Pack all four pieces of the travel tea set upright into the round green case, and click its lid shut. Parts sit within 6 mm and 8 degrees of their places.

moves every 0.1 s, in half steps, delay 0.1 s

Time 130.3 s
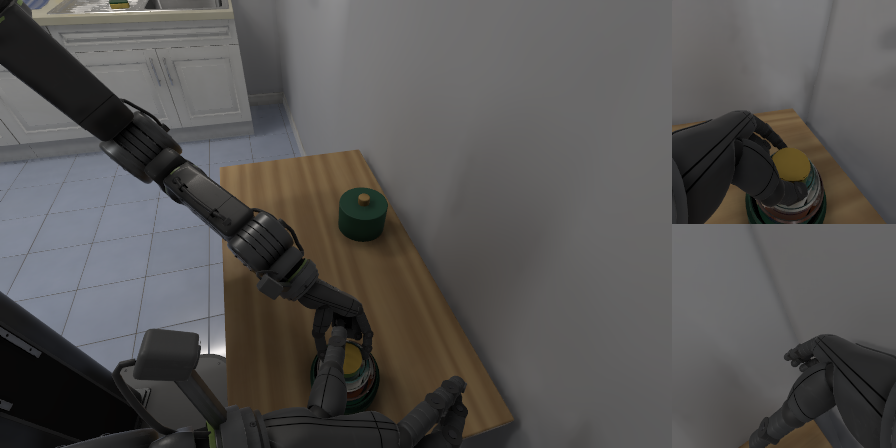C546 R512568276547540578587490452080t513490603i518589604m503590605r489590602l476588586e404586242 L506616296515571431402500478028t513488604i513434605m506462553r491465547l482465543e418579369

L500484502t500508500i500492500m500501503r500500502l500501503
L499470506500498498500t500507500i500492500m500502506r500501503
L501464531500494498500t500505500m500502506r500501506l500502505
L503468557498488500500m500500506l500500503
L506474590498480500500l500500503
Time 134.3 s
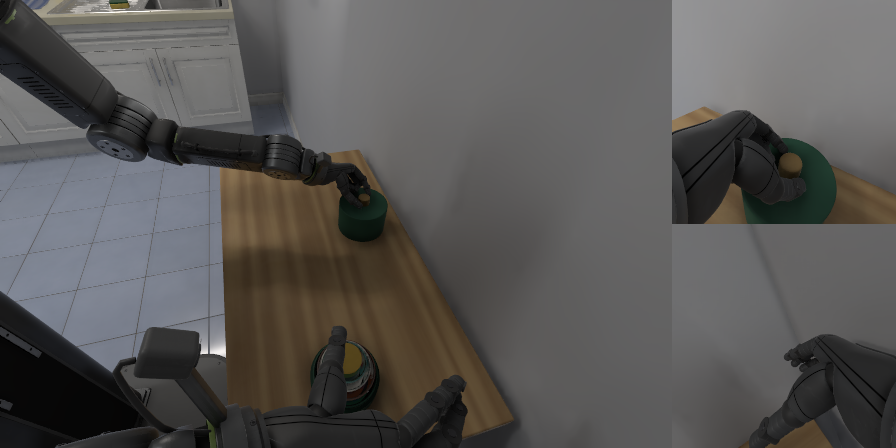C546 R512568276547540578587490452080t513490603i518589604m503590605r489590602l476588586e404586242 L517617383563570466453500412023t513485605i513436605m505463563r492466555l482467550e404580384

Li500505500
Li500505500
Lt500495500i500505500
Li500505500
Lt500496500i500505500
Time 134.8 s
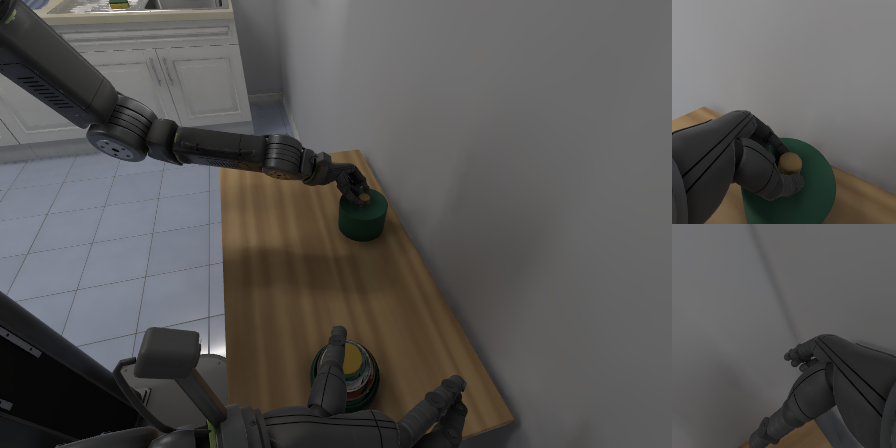C546 R512568276547540578587490452080t513490603i518589604m503590605r489590602l476588586e404586242 L517617383563570466453500412013t513479605i513442605m505463563r492466556l482467550e404580384

Lt500496499i501505499
Lt501484495i502515495m500500498r500500498l500500498
Lt502474490i504525490m500500497
Lt503472488i505527488r500500497l501500498
L498490498t503472488i504528488m500500497l501500498
L497474495500502500500i503528487m500500497r500500498
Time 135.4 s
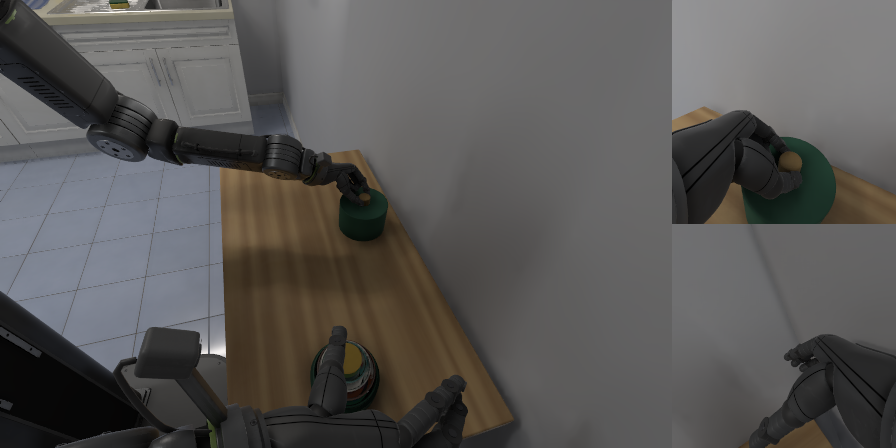C546 R512568276547540578587490452080t513490603i518589604m503590605r489590602l476588586e404586242 L517617383563570466453500412009t513476604i512444605m505463559r492466553l483467548e404580384

L495456477500506500500r500500498l500500498
L492442448500512500500m500500497r500500498l500500498e498494516
L489436417500520500500
L488438397500528500500m500500497r500500498l500499498
L486444384500532500500
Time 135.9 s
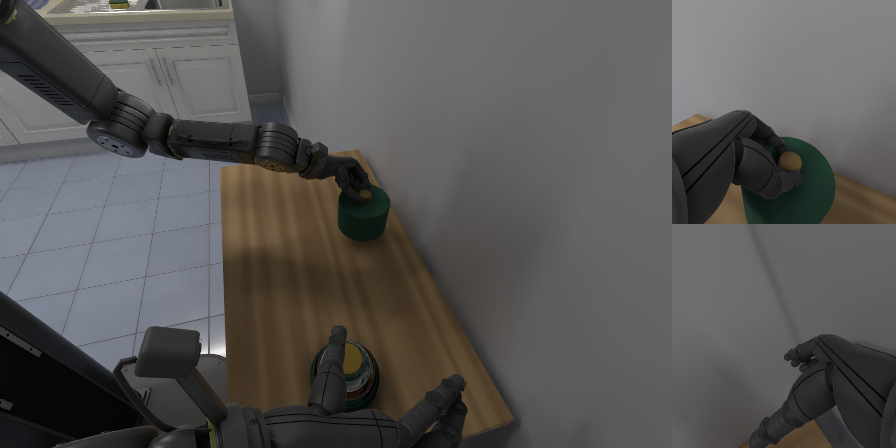C546 R512568276547540578587490452080t513490603i518589604m503590605r489590602l476588586e404586242 L516608374560570461446500416009t513475604i514444605m505463556r492466550l482467545e403579386

L485450378500536498500
L485454374500540498500m500499498r500499498l500499499e518494503
L485458374500544500500
L485462374500544500500
L485466372500544500500
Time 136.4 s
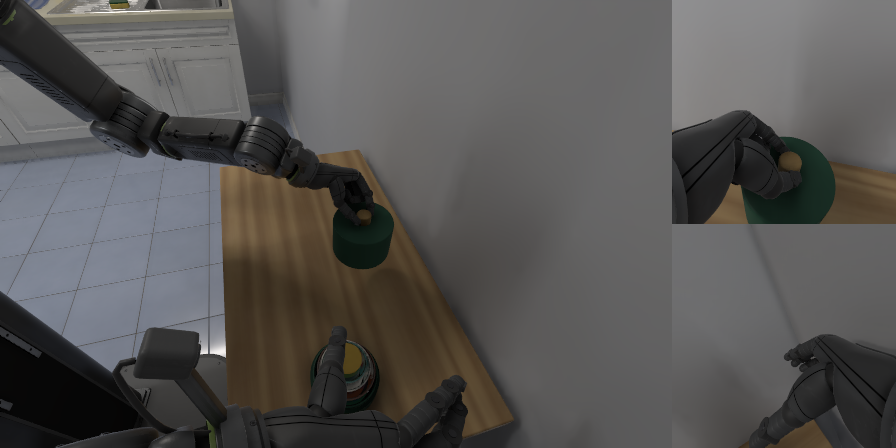C546 R512568276547540578587490452080t513490603i518589604m503590605r489590602l476588586e404586242 L513597345546570446423500436010t513475604i514444605m505462553r492465548l482465543e406578386

L485466372500544500500
L486468370500544500500t505473488r500499499e547492485
L484472368498542500500e550492477
L484476368498540500500e551494470
L485482372500536500500e547496459
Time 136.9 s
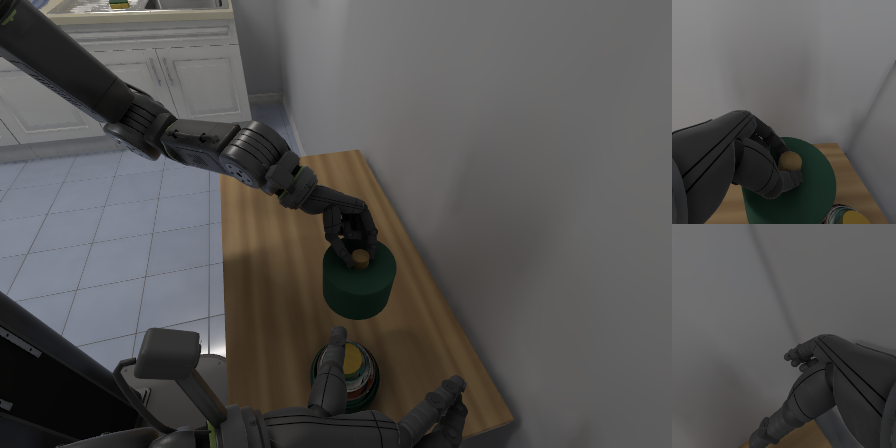C546 R512568276547540578587490452080t513490603i518589604m503590605r489590602l476588586e404586242 L509591317527570434408500461010t514475604i514444605m505462553r492465547l482465543e416577381

L487488378500530500500e542498450
L488496397500524500500e534500453
L490506423498516500500e520500463
L491510452e512502476
Le504500486
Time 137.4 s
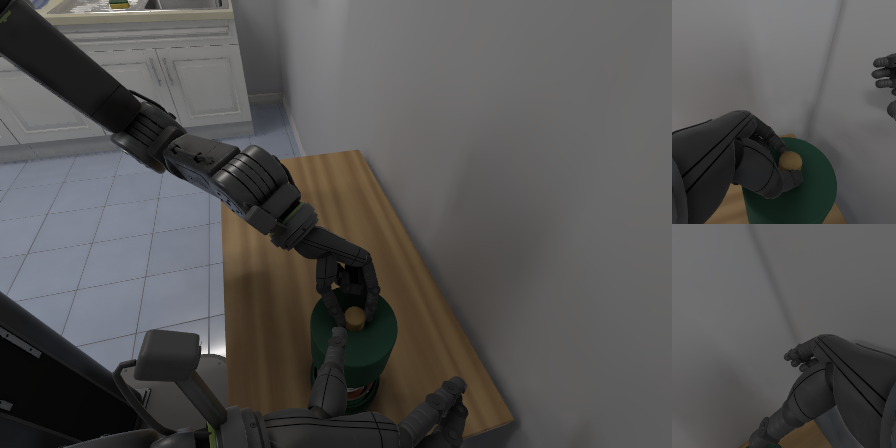C546 R512568276547540578587491452080t513490603i518589604m503590605r489590602l476588586e404586242 L507591298517570431403500476010t514475604i514444605m505462553r492465547l482465543e421577373

L497502491500502500500
hold
hold
hold
L497514504
L495530503
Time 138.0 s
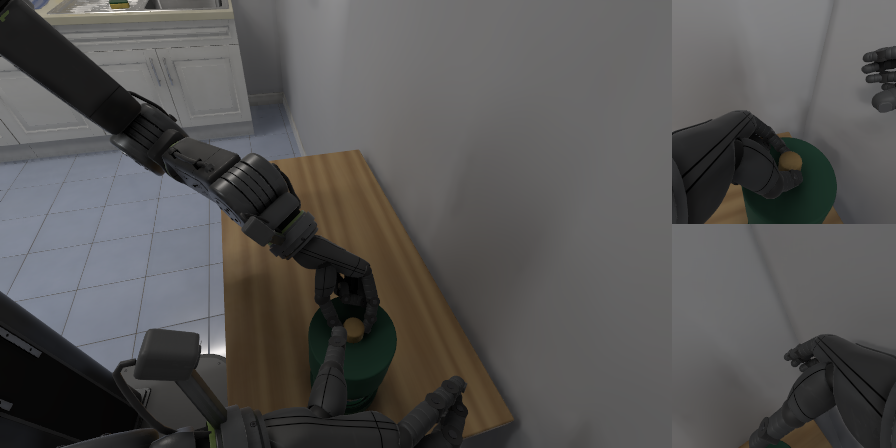C546 R512568276547540578587491452080t513490603i518589604m503590605r489590602l476588586e404586242 L506592296516570431403500478010t514475604i514444605m505462553r492465547l482465543e422577372

L495548503
L495558503
L496562501
L498562502
L498554502
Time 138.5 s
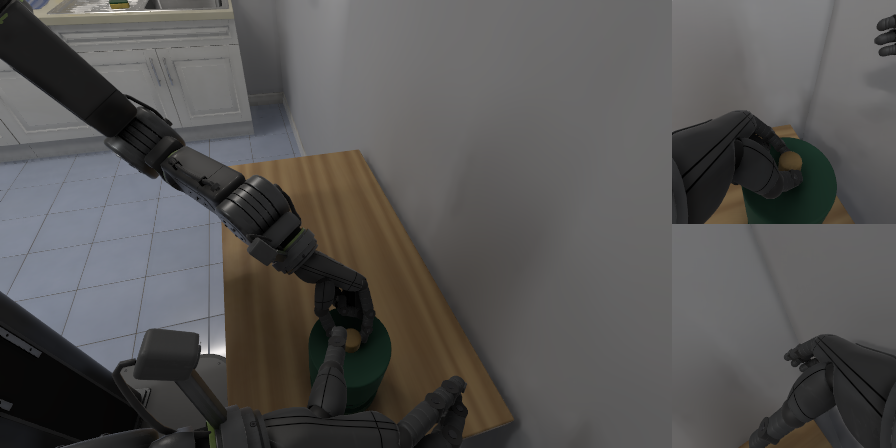C546 R512568276547540578587490452080t513490603i518589604m503590605r489590602l476588586e404586242 L506603296516570430403500478010t514475604i514444605m505462553r492465547l482465543e419579371

L496542501
L496530499
L498524500
L498520500
L498520502
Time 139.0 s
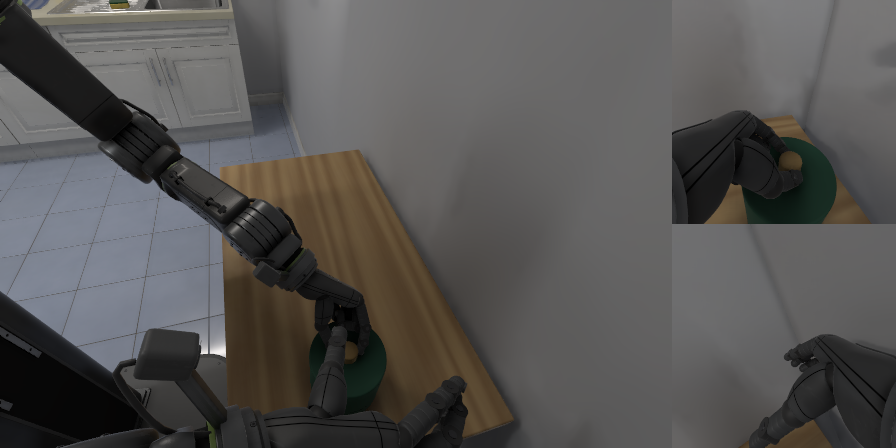C546 R512568276547540578587490452080t513490603i518589604m503590605r489590602l476588586e404586242 L506611296516570430402500478010t515476604i514445605m505462553r492465547l482465543e417580369

L498524502
L498528500
L498530500
L498530500t499472489r499499500
L498530500
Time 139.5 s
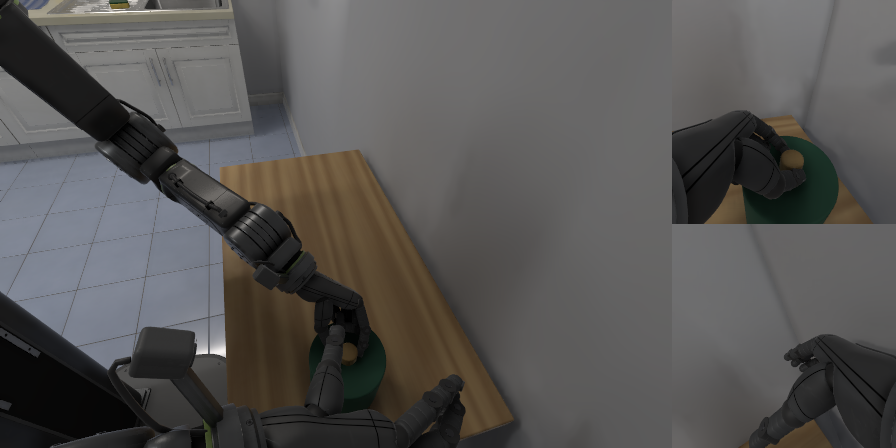C546 R512567276547540578587490452080t513490603i518589604m503590605r489590602l476588586e404586242 L506612297517569430402501478010t518477604i516445605m505462553r492464547l482465543e417580369

hold
hold
L498518500
L498506500
L498496500e505498507
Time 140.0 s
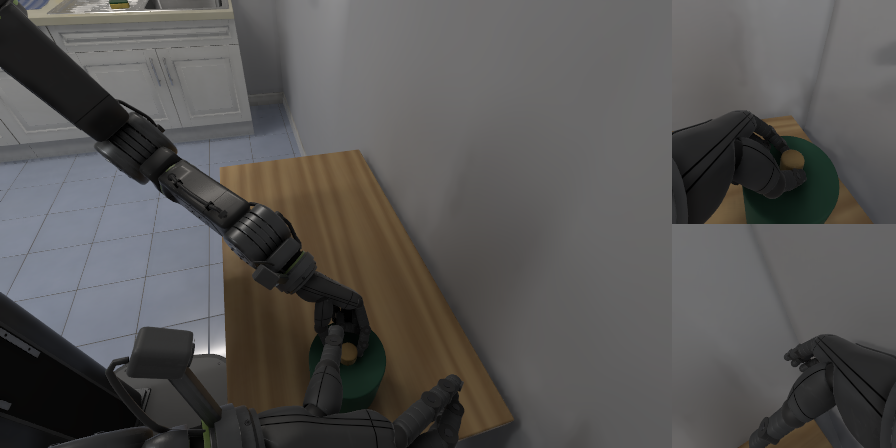C546 R512567276547540578587490452080t513490603i518589604m503590605r489590602l476588586e404586242 L506612297517569430402501478010t518477604i516446605m505462553r491464547l482465543e417580369

L498490500
L496490499
hold
Lt503471488
hold
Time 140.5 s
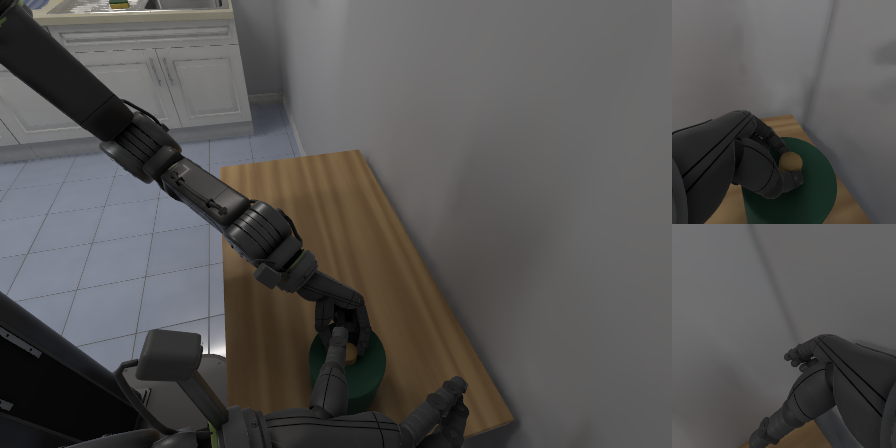C546 R512568276547540578587491452080t513490603i518589604m503590605r489590602l476588586e404586242 L506611296516570431403500478010t514476604i514445605m505462553r491464547l482465543e418580370

hold
L498498502t501485495i501515495
Lt500499500i500501500
L498500502t500501500i500499500
Lt500501500i501499500
Lt501502500i501499500
Lt500502500i500498500
Lt500509500i500492500m500501504r500502502l500500501
L498496500t499507500i499492500m500500505r500501503l501502503
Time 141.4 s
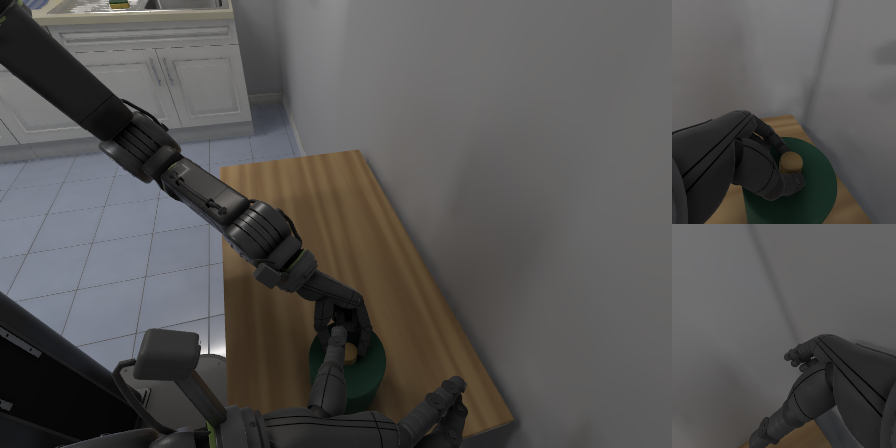C546 R512568276547540578587490452080t513490603i518589604m503590605r489590602l476588586e404586242 L506611296516570431403500478015t514480605i514441605m505462553r491464547l482465543e418580370

L498484500i499495500m500500505r500502506l500502504
L496468501i499499500m500500505l500501502
L482452509t499500500m500500504r500500502l500500501
L465444517m500501504r500500502l501500501
L443442528
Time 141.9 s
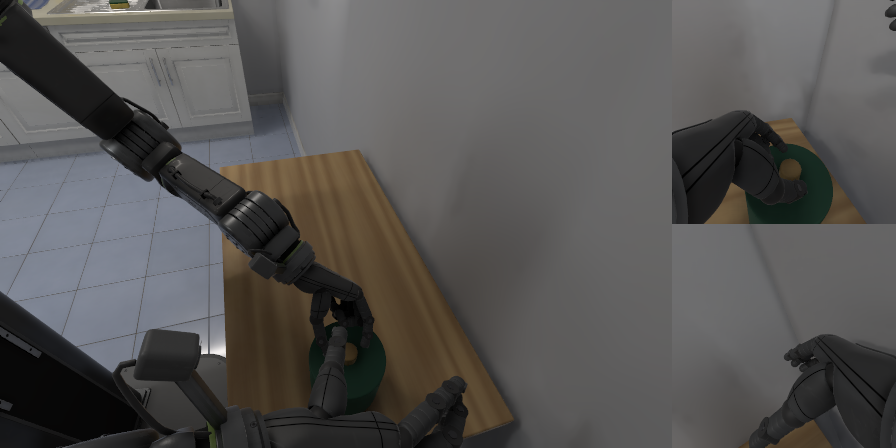C546 R512568276547540578587491452080t513490603i518589604m503590605r489590602l476588586e404586242 L504604298516570431403500478024t513486605i513435605m505463561r491466553l482467547e416580372

L425444537l500500501
L421452540r500500502l500500501e449498557
L425462537l500500501e451496553
L439472529l501500501e459494542
L454482521l501500501e469496532
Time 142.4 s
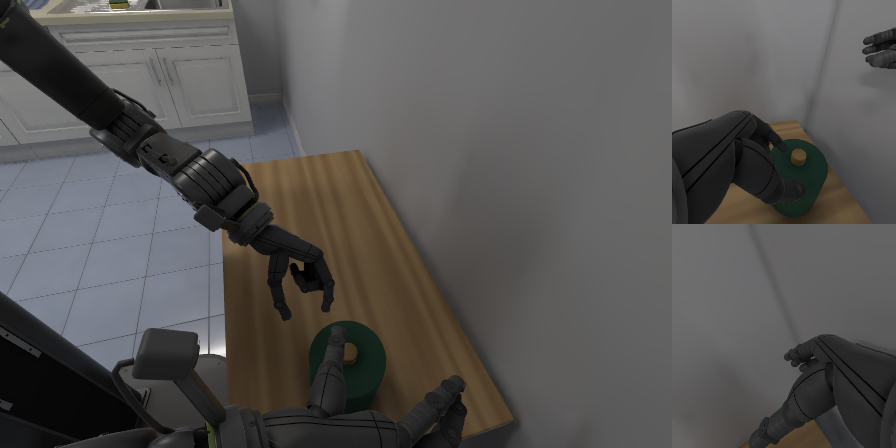C546 R512568276547540578587490452080t513490603i518589604m503590605r489590602l476588586e404586242 L489595305516570431403500477024t513486605i513435605m505464562r491466555l482467549e406580382

L472490512l500500501
Ll500500501
hold
hold
L498498500
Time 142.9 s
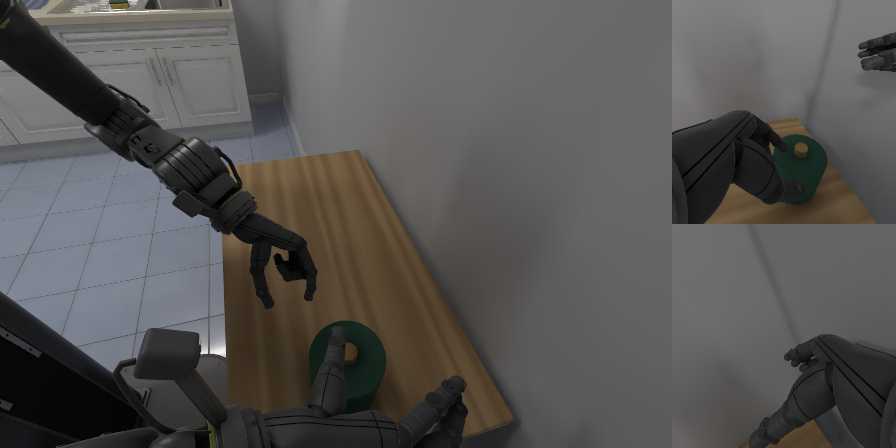C546 R512568276547540578587490452080t513490603i518589604m503590605r489590602l476588586e404586242 L486594307516570431403500478024t513486605i513435605m505464562r491466556l482467550e404579385

hold
hold
hold
hold
hold
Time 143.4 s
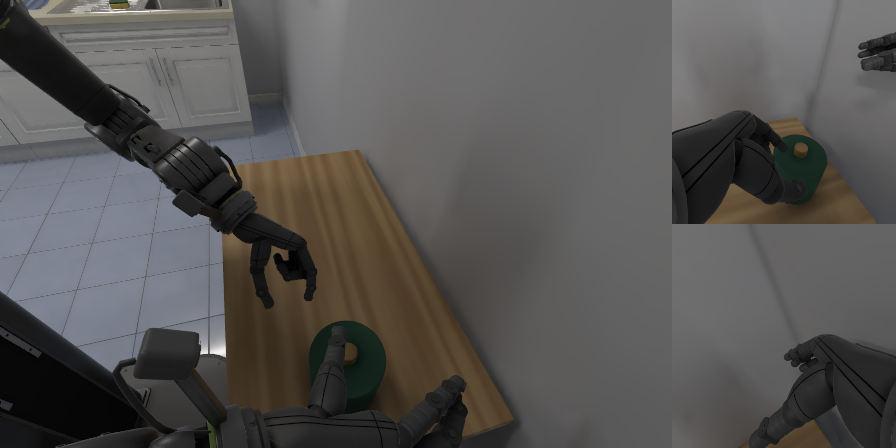C546 R512568276547540578587490452080t513490603i518589604m503590605r489590602l476588586e404586242 L486593307516570431403500478024t513486605i513435605m505464562r491466556l482467550e404579385

done
